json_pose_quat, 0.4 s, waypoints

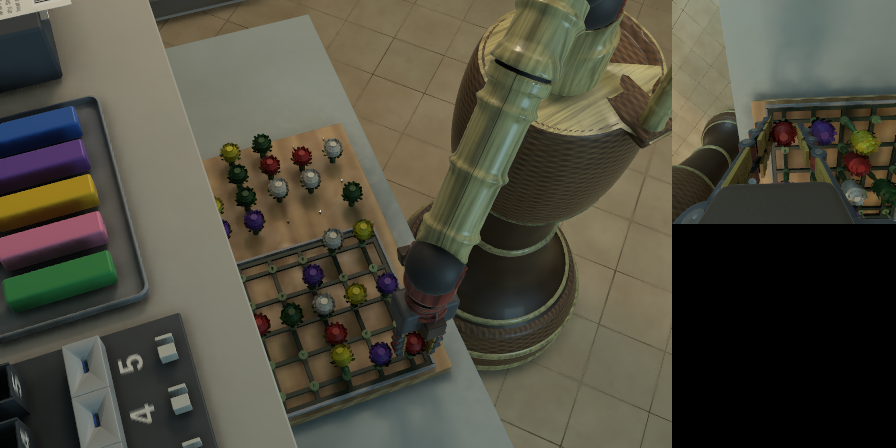R 562 306 86, -1 0 -100, 98 -18 -1, 37. Camera 941 637 1272, -28 -43 -86, -86 51 2
{"arm": {"position": [0.562, 0.306, 0.086], "rotation": [0.003, -0.770, -0.638, 0.001], "gripper": 0.037}}

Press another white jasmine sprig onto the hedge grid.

{"arm": {"position": [0.562, 0.306, 0.089], "rotation": [0.003, -0.770, -0.639, 0.002], "gripper": 0.048}}
